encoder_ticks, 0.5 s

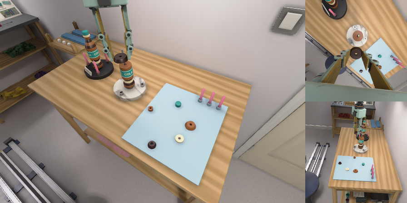R joints -7 27 110 -1 44 150, 712 82 270, 0 -1 -100, 61 -79 0, 52. Torso joints 151. Camera 365 -294 567, 53 36 -76, 53 -85 -3
1968,2353,3297,2040,2545,3755,52,151

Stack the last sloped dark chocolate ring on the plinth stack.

1937,2397,3198,2046,2596,3780,44,151
